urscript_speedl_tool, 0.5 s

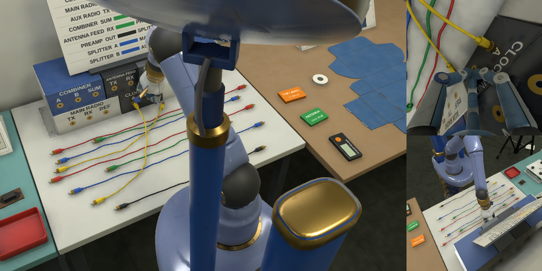R -167 963 1094, -21 89 41, -44 -46 77, 2, tips 0 -14 147, 6 -1 143, -6 -1 143. Base. Camera 1024, 1 73 68, 100 -2 0

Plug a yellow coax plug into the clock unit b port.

speedl(in_tool([0.000, -0.043, -0.032, 0.00, 0.00, 0.00]), a=5)
rq_move(255)
set_thumb([0.000, 0.000, 0.000])
set_index([0.000, 0.000, 0.000])
set_middle([0.000, 0.000, 0.000])
set_base([0.000, 0.000, 0.000])
